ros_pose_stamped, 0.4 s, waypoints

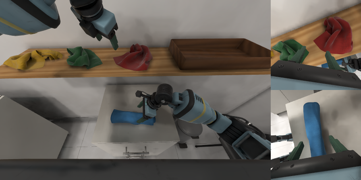R 431 -23 838, 2 48 -88, 100 -5 -1, 86. L 559 110 1182, 56 -3 -83, -45 -85 -28, 67. Base. Head 0 49. Camera 186 0 1323, 66 0 -75, 0 -100 0
right_pose: {position: {x: 0.4309, y: -0.0226, z: 0.8379}, orientation: {x: -0.704, y: -0.666, z: -0.176, w: 0.172}}
right_gripper: {position: 0.0863}
left_pose: {position: {x: 0.5592, y: 0.1095, z: 1.1818}, orientation: {x: -0.919, y: 0.266, z: -0.283, w: 0.068}}
left_gripper: {position: 0.0673}
base: {forward: 0.0000, left: 0.0000, turn_left: 0.000}
head: {pan: 0.002, tilt: 0.851}

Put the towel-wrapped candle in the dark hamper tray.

right_pose: {position: {x: 0.4292, y: -0.0002, z: 0.8081}, orientation: {x: -0.704, y: -0.666, z: -0.177, w: 0.172}}
left_pose: {position: {x: 0.5724, y: 0.1112, z: 1.1813}, orientation: {x: -0.923, y: 0.249, z: -0.285, w: 0.073}}
base: {forward: -0.0001, left: 0.0000, turn_left: 0.000}
head: {pan: 0.002, tilt: 0.849}
